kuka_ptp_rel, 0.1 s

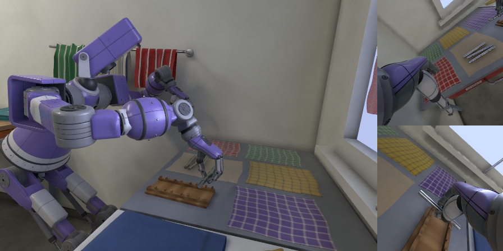R joints 123 36 -83 90 -123 73 -123, 663 -126 841, 0 0 -100, 100 0 0, 4, tips 16 37 124, 21 56 125, 4 56 124, -13 55 121. L joints 49 79 23 134 81 -96 39, 415 328 953, 0 0 -100, -100 0 0, 96, tips 15 12 123, 21 -106 124, 4 -106 125, -13 -107 122. Torso joints 261. Base. Camera 778 -838 1157, -25 94 -21, 96 27 6

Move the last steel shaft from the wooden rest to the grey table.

R: PTP_REL {A1 0.11, A2 -2.33, A3 -0.26, A4 -0.60, A5 -0.52, A6 0.93, A7 1.25}
R: GRIP(0.0)
L: PTP_REL {A1 -0.04, A2 -0.07, A3 0.03, A4 -0.05, A5 -0.04, A6 -0.03, A7 -0.08}
